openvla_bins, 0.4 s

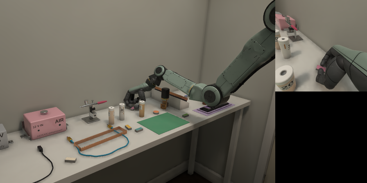R -28 98 1307, -19 98 0, -91 -18 37, 3, tips 22 39 129, 24 70 131, 8 53 89, -13 48 80. Base. Camera 1280, 3 -95 -31

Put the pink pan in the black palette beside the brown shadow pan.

128 124 127 128 128 128 0 129 130 126 129 128 126 128 127 125 128 128 125 128 128 128
